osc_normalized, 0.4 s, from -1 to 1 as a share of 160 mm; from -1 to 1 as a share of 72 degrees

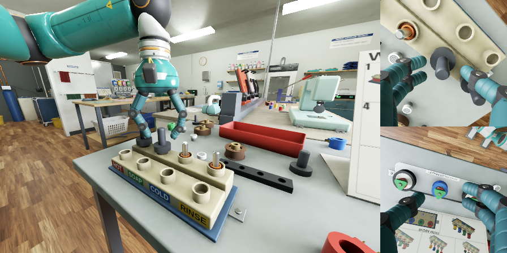R 361 -292 242, 1 0 -100, -52 86 0, 49, tips 0 -34 146, 12 33 147, -12 33 147. L 313 317 94, 0 -1 -100, -77 64 -1, 45, tips 0 31 145, 12 -30 146, -12 -30 146. Base. Camera 172 68 186, 66 70 -28, 73 -68 0

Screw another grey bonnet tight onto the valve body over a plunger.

[0.000, 0.000, 0.000, 0.000, 0.000, 0.000, 0.21, 0.000, 0.000, 0.000, 0.000, 0.000, 0.000, 0.000, 0.000, 0.000, -0.004, -0.005, 0.004, -0.004, 0.006, 0.530, 0.29, 0.000, 0.000, 0.000, 0.000, 0.000, 0.000, 0.000, 0.000, 0.000, 0.000, 0.000, 0.000]
